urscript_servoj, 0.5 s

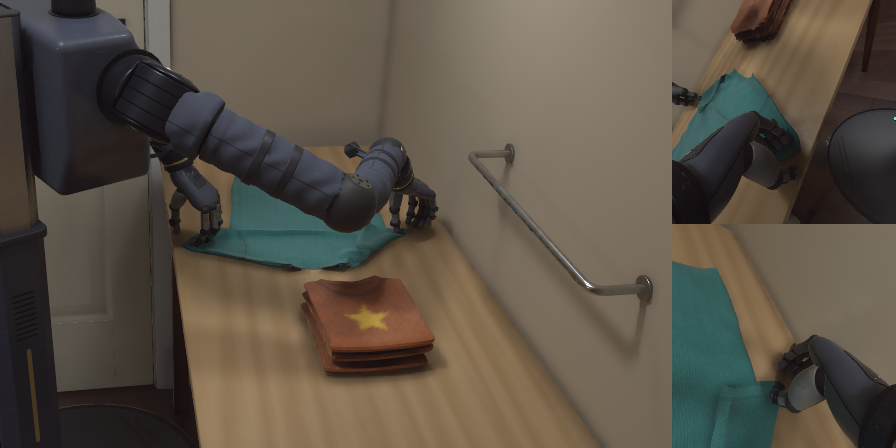R joints 55 46 -68 85 44 -51 37, 641 -249 18, 4 1 -100, 99 14 4, 34, tips 15 22 125, 21 71 125, 4 71 125, -12 71 121, -28 73 110. L joints 45 19 -89 132 32 -87 40, 240 -43 21, -9 18 -98, -43 88 21, 34, tips 15 -22 124, 21 -71 125, 4 -71 125, -13 -71 122, -28 -73 109. Torso joints 662. Camera -617 -1355 864, 62 64 -46, 75 -66 7
servoj([0.9574, 0.7944, -1.1802, 1.4903, 0.7700, -0.8865, 0.6510]) # right
rq_move(166) # right
set_thumb([0.015, 0.022, 0.125]) # right
set_index([0.021, 0.071, 0.125]) # right
set_middle([0.004, 0.071, 0.125]) # right
set_ring([-0.012, 0.071, 0.121]) # right
set_little([-0.028, 0.073, 0.110]) # right
servoj([0.7884, 0.3296, -1.5532, 2.3006, 0.5520, -1.5254, 0.7014]) # left
rq_move(166) # left
set_thumb([0.015, -0.022, 0.124]) # left
set_index([0.021, -0.071, 0.125]) # left
set_middle([0.004, -0.071, 0.125]) # left
set_ring([-0.013, -0.071, 0.122]) # left
set_little([-0.028, -0.073, 0.109]) # left
set_torso([0.662])

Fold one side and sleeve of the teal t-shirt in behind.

servoj([0.9562, 0.7948, -1.1775, 1.4932, 0.7685, -0.8899, 0.6511]) # right
rq_move(167) # right
set_thumb([0.015, 0.023, 0.124]) # right
set_index([0.021, 0.070, 0.125]) # right
set_middle([0.004, 0.071, 0.126]) # right
rq_move(165) # left
set_index([0.021, -0.071, 0.126]) # left
set_little([-0.027, -0.074, 0.109]) # left
